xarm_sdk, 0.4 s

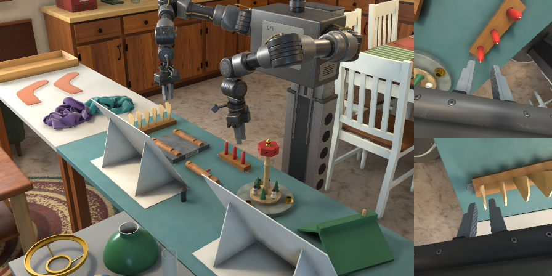R 419 -414 139, 0 0 -100, 100 -3 0, 20. L 449 93 127, -10 11 -99, -92 -38 5, 28. Base. Camera 1530 1144 912, -58 -67 -46, -75 66 -1
right.set_servo_cartesian([418.6, -413.6, 139.3, -179.9, 0.0, 88.5])
right.set_gripper_position(153)
left.set_servo_cartesian([448.5, 92.8, 126.7, 177.2, 8.0, -67.8])
left.set_gripper_position(216)
base.move(0.0, 0.0, 0.0)

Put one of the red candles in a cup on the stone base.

right.set_servo_cartesian([418.8, -413.1, 139.6, -179.9, 0.0, 88.5])
left.set_servo_cartesian([447.8, 96.5, 101.9, 180.1, 11.9, -66.7])
